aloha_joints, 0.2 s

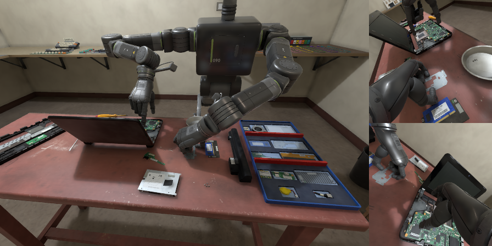R joints 91 80 -88 132 50 -67 65, 446 -311 78, 2 0 -100, 100 -8 2, 59, tips 15 -4 125, 15 97 125, 6 43 74, -10 40 66, -22 39 60. L joints 84 -6 -82 42 109 -70 -48, 518 -144 -4, -26 3 -97, 4 100 2, 19, tips 17 -23 107, 17 -69 108, 6 -44 70, -10 -40 62, -21 -39 56. Torso joints 175. Base. Camera 976 -108 399, -84 -10 -54, -10 99 -2
[1.465, -0.111, -1.433, 0.734, 1.898, -1.214, -0.831, 0.20, 0.017, -0.023, 0.107, 0.017, -0.069, 0.108, 0.006, -0.044, 0.070, -0.010, -0.040, 0.062, -0.021, -0.039, 0.056, 1.592, 1.398, -1.536, 2.311, 0.873, -1.168, 1.139, 0.61, 0.015, -0.004, 0.125, 0.015, 0.097, 0.125, 0.006, 0.043, 0.074, -0.010, 0.040, 0.066, -0.022, 0.039, 0.060, 0.175, 0.000, 0.000, 0.000]

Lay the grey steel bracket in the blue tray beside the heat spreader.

[1.464, -0.111, -1.434, 0.733, 1.897, -1.214, -0.831, 0.04, 0.017, -0.027, 0.106, 0.018, -0.065, 0.106, 0.006, -0.044, 0.066, -0.010, -0.040, 0.059, -0.021, -0.039, 0.055, 1.592, 1.398, -1.536, 2.311, 0.873, -1.168, 1.139, 0.61, 0.015, -0.004, 0.125, 0.015, 0.097, 0.125, 0.006, 0.044, 0.073, -0.010, 0.040, 0.066, -0.021, 0.039, 0.060, 0.175, 0.000, 0.000, 0.000]
